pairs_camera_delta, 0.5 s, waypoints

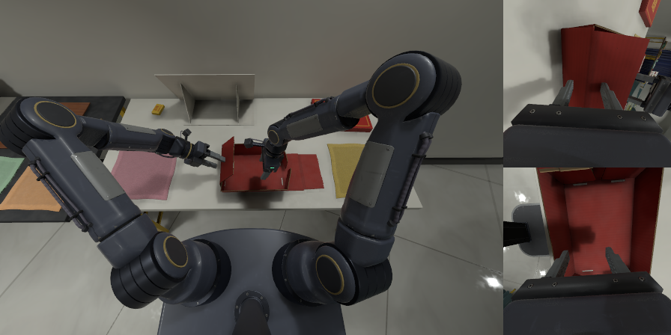R 45 2 761, -21 47 86, -3 -88 48, 70. L -138 -21 799, 75 31 59, 66 -39 -64, 53. Base. Head 0 60. Camera 776, 0 -50 -87

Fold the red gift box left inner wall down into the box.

R: position x=+2 y=+65 z=-8 rotation rx=-1.4 ry=-0.2 rz=-0.3 | L: position x=+0 y=+0 z=+1 rotation rx=+0.0 ry=-0.1 rz=+0.1 grip=-1 | base forward=+0 left=+0 turn_left=+0.0 | head pan=+0.0 tilt=-0.1
